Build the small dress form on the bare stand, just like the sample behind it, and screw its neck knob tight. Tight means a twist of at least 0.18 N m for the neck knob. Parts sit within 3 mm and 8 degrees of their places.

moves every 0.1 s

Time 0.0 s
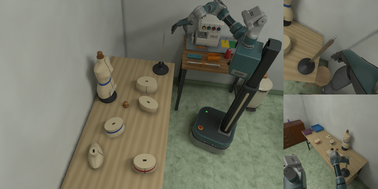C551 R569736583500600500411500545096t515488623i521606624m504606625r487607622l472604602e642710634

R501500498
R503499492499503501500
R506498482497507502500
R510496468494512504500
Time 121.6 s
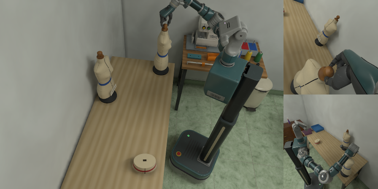C551 R540718585499600498407498463016t514525624i515567625m506545563r490543555l478542550e632709585

R501500498500547500500
R501501498500549500500
R501501498500549500500
R500500498500548501500
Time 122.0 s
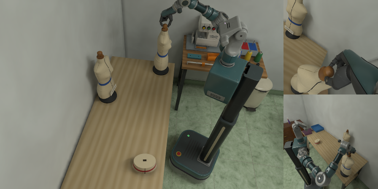C551 R540718585499600499402499520016t514525624i515567625m506545563r490543555l478542550e638708585

R500500498500548500500
R500500498500549500500e479488499
R500500498500549500500
R500500497500549500500e468485496
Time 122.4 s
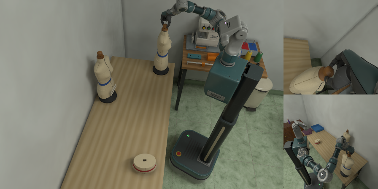C551 R540718585498600500442499581016t514525624i515567625m506545563r490543555l478542550e630703584

R500501497500548499500e468478493
R500500497500548499500e470467489
R500501497500547499500e473454483
R500501497500546499500t504516496e476446477
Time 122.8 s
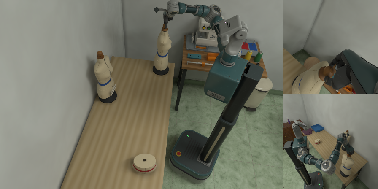C551 R540718585498600501496499600016t514525624i515567625m506545563r490543555l478542550e618691580

R501500498500541499500e478450475
R501500498500534499500e481462477
R500500498500521499500
hold
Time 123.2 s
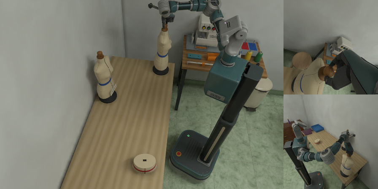C551 R540718585500600502548498588016t515525624i515567625m506545563r490543555l478542550e611675571

hold
R501499499
hold
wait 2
R500500498500498500500t503514496i502485496
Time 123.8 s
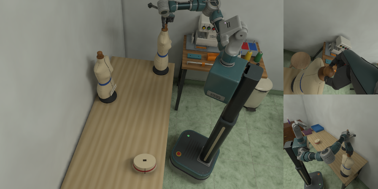C551 R541718585500600502549498587016t515525624i515567625m506545563r490543555l478542550e611675571

R500500498500495501500t502506499i501493499e505495499
R500500497500486501500t500499500i500501500e513489498
R500500497500476500500e522487499
R500501498497462500500t499498500i500501500
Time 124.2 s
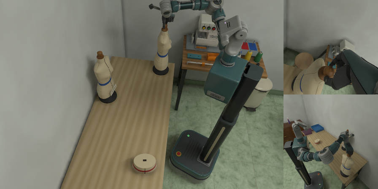C551 R540718585499600502533498594018t516524624i515570625m506545563r490543555l478542550e616672571

R500501499494452500500t499498500i500501500
R500500501490447500500t499496500i500502500
R499499501488447498500t500496500i501504500m500499505r500500503l500499504
R498500500487446494500m500500506r500499504l500499503e519520510
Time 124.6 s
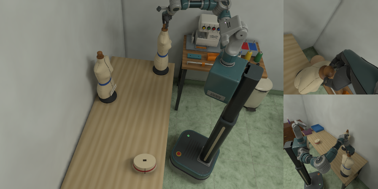C551 R540718586504599490465511593023t515520624i515572625m506544564r490543556l478542551e630679577

R496500498487446491500i500503500m500500507r500498507l501498506
R496500497490446489500t500499500m500500506r500499503l500499503
R496500497493446489500m500499505r500500502l501498503
R498501496496446491500r500500502l501499503e480506501
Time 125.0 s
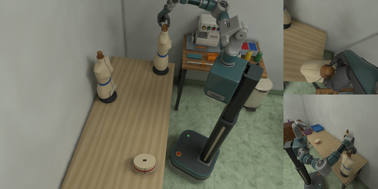C551 R540718585529595486415532542026t515519624i515575625m506544572r490541561l478540556e628684579

R499500495498446493500m500500502e481503499
R501499495500446497500r500500502
R502500495501445499500r500500502l500500501
R503500495501445500500r500500502e487505500
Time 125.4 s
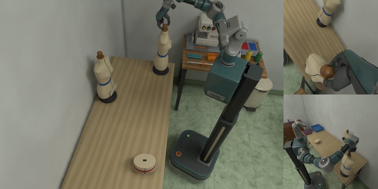C551 R540719585536593511411538473026t515519624i515575625m506543574r490541564l479539559e621686579

R503499495501446500500e487501498
R503499495500446500500r500499501e486500497
R503499495500446500500
R503499497500446500500
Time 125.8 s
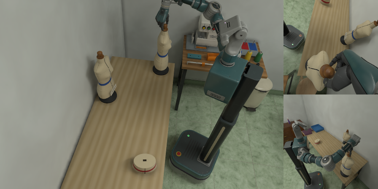C551 R540718584519593532454538420026t515519624i515576625m506543574r490540566l479539559e616686578

R504500498501446500500
R505500498501446500500e489502498
R505500499500446500500e492495496
R504499499500446500500e496483492
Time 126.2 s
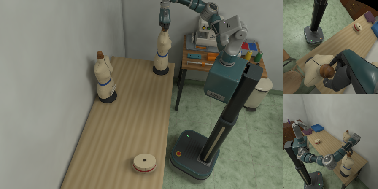C551 R540719584491593537521538410026t515519624i515576625m506543574r490540566l479539559e612687577

R503499500500446500500e499475489
R503498500501446500500e500478491
R503499501500448500500
R503500501500456500500e500499500
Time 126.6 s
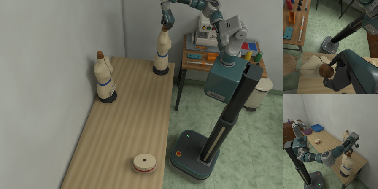C551 R541718584469592521576538448026t515519624i515576625m506543574r490540566l479539559e613679574

R502501501500467500500
R501499500500481500500
hold
hold
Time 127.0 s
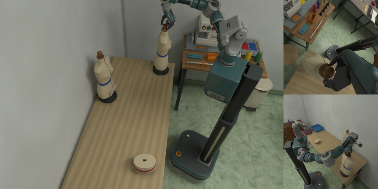C551 R541718585464593510589538474026t515519624i515576625m506543574r490540566l479539559e613680574

hold
hold
R500499498501501500500t500502500i500497500
R500499498501502500500t500508500i500491500
R500499497500503500500t500511500i500488500
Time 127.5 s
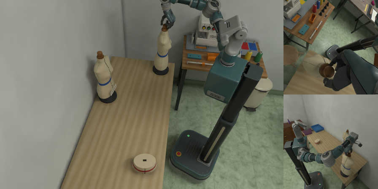C551 R541718585464593511589538473023t515521624i515573626m506543574r490540566l479539559e613680574

R500500497500506500500t500508500i500492500
R500500497500517500500t501502499i501498499m500500499
R500500496500530500500t501508498i502493497m500500497r500500497l501501498e497499499
R499499496500545500500t502512497i502489496e498498498
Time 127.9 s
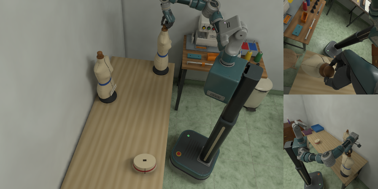C551 R540719585468593519580537454018t514523624i516568625m506544573r490540565l479539559e612680574

R498498495500556500500i501490497m500500497r500500497l501501497e499498499
R497498495500562500500t502514497i501488497m500500497r500500497e502499500
R497498496500563500500m500500497r500500497l500500498e505498501
R497498496500564500500m500500497r500500497l500500498e508497501
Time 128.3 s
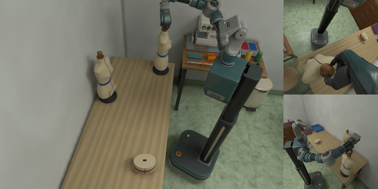C551 R540719585492593537522538410016t514524624i516567625m506544569r490540561l479540556e613679574

R497498497500564501500t503514497m500500497r500500497l500500498e511496501
R497498498500563501500
R497498499500563501500m500500497r500501497l500501498e514493500
R497498500500563500500
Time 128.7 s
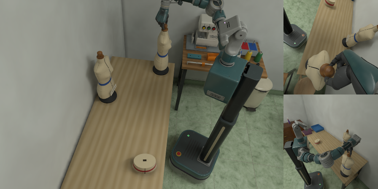C551 R540719585523593530444538426016t514524624i516567625m506544566r490540559l479540553e618676574

R498498500500564500500
R498498500500564500500t504514497m500501498r500501499l500501498
R499498501501563500500e513498501
R500497501501563500500e510502503
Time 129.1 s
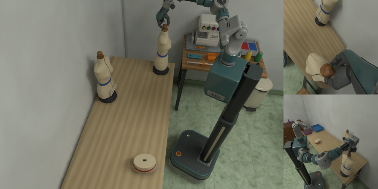C551 R540719586539592501408539496016t514525624i516567625m506544563r490541557l478541551e624674574

R500497501501563500500r499501499
R501497501501563500500e504501501
R502497501501563500500
R502498501501564500500e497500499
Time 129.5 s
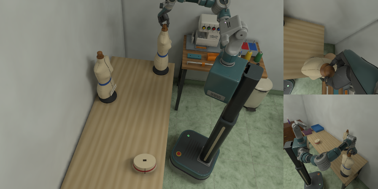C551 R540719586526592471438539568016t514525624i516567625m506545563r490542556l478542551e626674574

R503497500501564500500
R503497499500564499500
R503498499500563499500
R503498498500563499500e486489491
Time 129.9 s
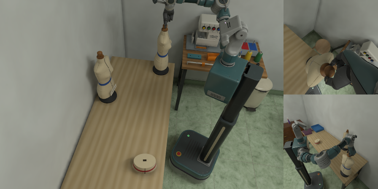C551 R540719586494592462514539591016t514525624i516568625m506545563r490542556l478542551e623671572

R504498497501564499500
R503497496500564499500
R503498496500561499500t505513497i501488497r500501500e484493492
R502498496500550499500
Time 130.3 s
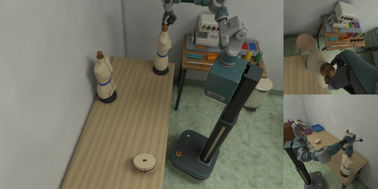C551 R540719585467592480579538548016t514526624i515568625m506545563r490542556l478542551e618668569

R502497496500536499500
R501498498500520500500
hold
hold
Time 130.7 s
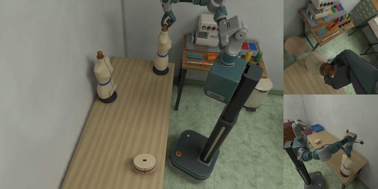C551 R540719585463593492591538519016t516526624i515568625m506545563r490543556l478542551e616667568

R501498499
hold
R501498499500498500500t501506499i501493499
R501498499500496500500t500501500i500500501
R501498500500488500500t500499500i500501500
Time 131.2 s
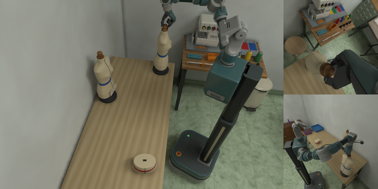C551 R540718585463593491590538522018t516525624i514570626m506545563r490543556l478542551e616667568

R501498500500477500500t500499500i500501500
R500499501500462500500t500498500i500502499e508503504
R499499501501449500500t500498500i500502500
R498499500501440501500t499497500i500503500e513507508
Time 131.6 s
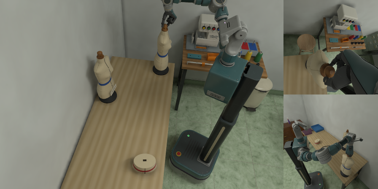C551 R540718586474593473564538567021t516522624i514572625m506545563r490543556l478542551e619668569

R497499500500437501500i500502500
R496499500500437501500m500499503r500499502l500499501e513511509
R496500499501437500500m500500506r500500504l501498505e511512509
R496500497501437500500m500498507r500499504l500499504e509512508
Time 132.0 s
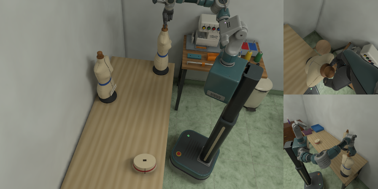C551 R540718586505592462489538592024t516520625i514574625m506544567r490542559l478540553e624672573

R496499496501437501500t499499500m500500506r500498506l501498504e507514509
R497499496500437501500i501501500m500500505r500498505l501499505e504515508
R498499495500437501500m500500502r500499504e501515508
R498500495501437500500m500500502e497515507
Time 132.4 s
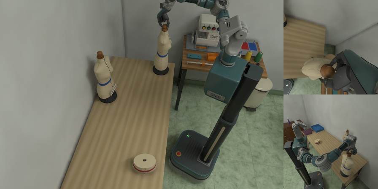C551 R540718585532592479422538550025t515519625i515574625m507543573r490540564l479539559e626677576

R499499494501438501500m500500502r500500502e494514506
R500500494500438501500e491512504
R501499494500437500500
R502499494501437500500
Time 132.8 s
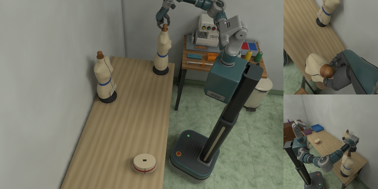C551 R539718585537592511412538473025t515519625i515575625m507543574r490540566l479539559e622682577

R503500494501437500500e484510501
R504500495500437500500e484507499
R504499495500437500500e483505498
R504499496500437500500e484505498
